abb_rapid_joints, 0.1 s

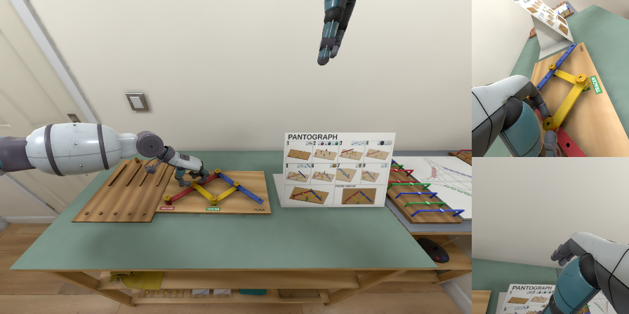R joints 137 29 -73 101 77 -105 74, 689 -14 528, 0 0 -100, 99 -11 0, 119, tips 21 -14 152, 30 130 154, 6 130 155. L joints 110 83 -102 117 97 -39 -24, 578 360 43, -2 -2 -100, -64 77 0, 15, tips 24 -33 133, 26 -83 135, 9 -54 93. Torso joints 453. Base. Camera 210 30 570, 73 27 -63, 35 -94 0
T_ROB_R: MoveAbsJ [137.4,29.1,-73.3,101.3,77.1,-105.1,73.7], vmax, fine, tool0;
T_ROB_R: g_MoveTo 119.0;
T_ROB_R: Set_thumb [21.3,-13.6,151.9];
T_ROB_R: Set_index [29.9,129.6,153.6];
T_ROB_R: Set_middle [5.8,130.3,154.5];
T_ROB_L: MoveAbsJ [110.0,83.3,-102.2,117.3,96.9,-39.5,-24.0], vmax, fine, tool0;
T_ROB_L: g_MoveTo 15.0;
T_ROB_L: Set_thumb [24.0,-33.1,133.4];
T_ROB_L: Set_index [25.8,-82.9,135.0];
T_ROB_L: Set_middle [8.6,-54.1,92.8];
Set_torso [452.7];
Set_base [0.0,0.0,0.0];

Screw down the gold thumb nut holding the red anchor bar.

T_ROB_R: Set_thumb [21.2,-13.5,151.9];
T_ROB_R: Set_index [30.0,129.5,153.6];
T_ROB_R: Set_middle [5.7,130.2,154.5];
T_ROB_L: MoveAbsJ [110.0,83.4,-102.2,117.6,96.3,-39.2,-23.7], vmax, fine, tool0;
T_ROB_L: g_MoveTo 14.8;
T_ROB_L: Set_thumb [23.9,-33.2,133.3];
T_ROB_L: Set_index [26.0,-83.0,134.9];
T_ROB_L: Set_middle [8.7,-54.3,92.3];
